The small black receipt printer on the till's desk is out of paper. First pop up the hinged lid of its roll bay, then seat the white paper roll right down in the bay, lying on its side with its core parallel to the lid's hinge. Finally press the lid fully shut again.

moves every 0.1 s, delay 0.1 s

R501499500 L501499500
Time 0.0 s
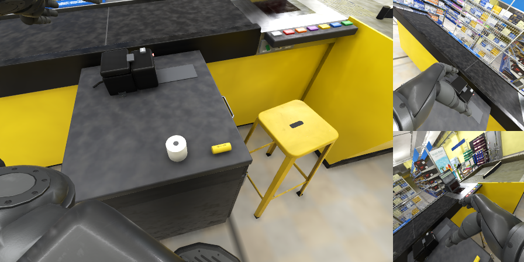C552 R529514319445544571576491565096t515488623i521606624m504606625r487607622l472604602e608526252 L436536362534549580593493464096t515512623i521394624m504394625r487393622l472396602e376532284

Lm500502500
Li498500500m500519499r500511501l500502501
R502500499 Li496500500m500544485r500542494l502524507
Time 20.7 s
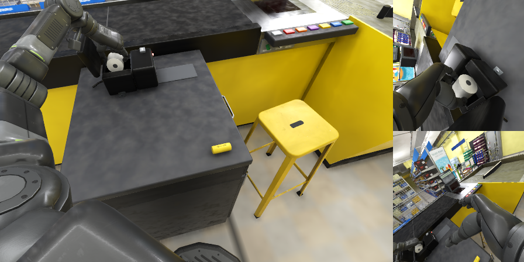C552 R530514319445544571576491565096t515488623i521606624m504606625r487607622l472604602e608526251 L419607420474591532404481477033t514486624i515421626m506455563r490457556l478458551e403565325

L499513498499501504500
L500512498498500506500
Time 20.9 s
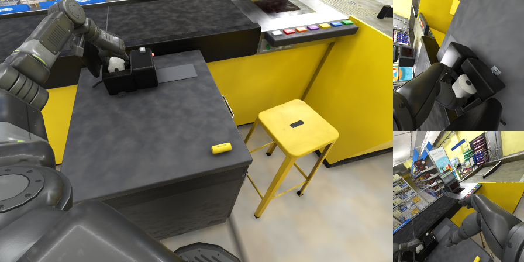C552 R530514319445544571576491565096t515488623i521606624m504606625r487607622l472604602e608525251 L418610420472591532405479478033t514486624i515421626m506455563r490457556l478458551e404566326

L500510498498500508500t502479496i502521496
L501509498499500508500
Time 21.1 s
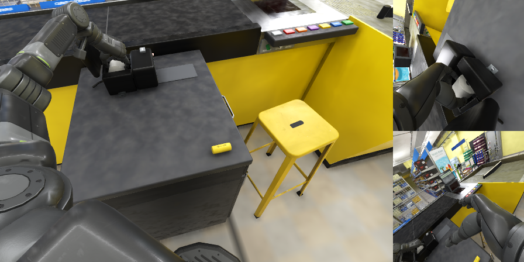C552 R530514319445544571576491565096t515488623i521606624m504606625r487607622l472604602e608526251 L418613419468590531406474478033t514486624i515421626m506455563r490457556l478458551e405567327

L501507499499500506500
L501506499499500504500
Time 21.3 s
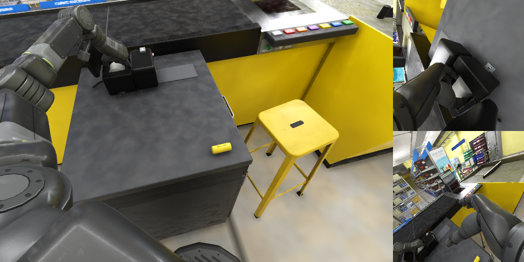C552 R530514319445544571576491565096t515488623i521606624m504606625r487607622l472604602e608526251 L417615419463588530407469479032t514486624i515421626m506455563r490457556l478458551e405567327

L501503499499500503500
L501502498
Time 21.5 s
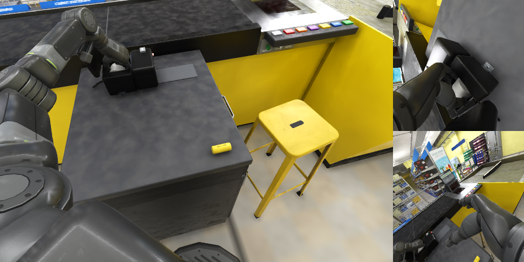C552 R530514319445544571576491565096t515488623i521606624m504606625r487607622l472604602e608526252 L417617419461587529408466480032t513485624i515421626m506455563r490457556l478458551e406567327

Lt503480497
hold
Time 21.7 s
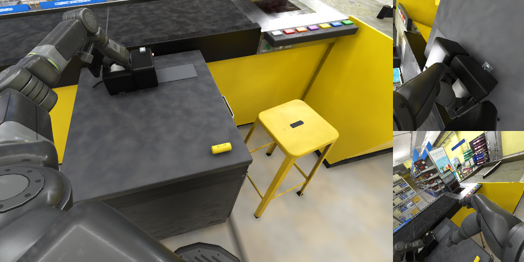C552 R530514319445544571576491565096t515488623i521606624m504606625r487607622l472604602e608526252 L417617419461587529408466480032t513485624i515421626m506455563r490457556l478458551e406567327

hold
Lt502490499i501511499
Lt499500500i500500501
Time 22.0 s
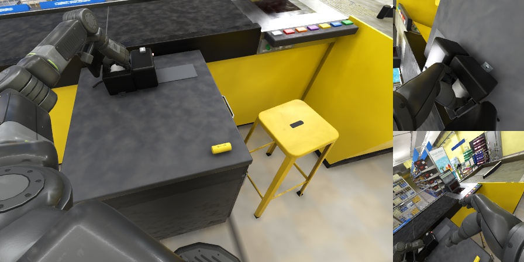C552 R530514319445544571576491565096t515488623i521606624m504606625r487607622l472604602e608526252 L417617419461587529408466480032t513485624i515421626m506455563r490457556l478458551e406567327

Lt500501500i500499500
Lt500502500i500500499
